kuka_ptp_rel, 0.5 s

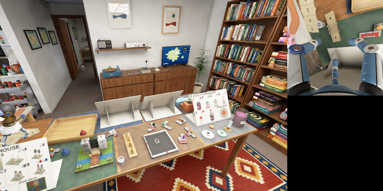R joints -25 39 -53 100 61 67 81, 563 -22 215, 19 35 -92, -66 -64 -38, 81, tips 0 -49 147, 42 25 147, -42 24 147. Torso joints 580. Base. Camera -213 -653 801, 84 -26 -47, -31 -95 -2

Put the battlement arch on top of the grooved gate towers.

PTP_REL {A1 -13.90, A2 11.18, A3 -0.88, A4 0.25, A5 8.62, A6 -18.70, A7 34.25}
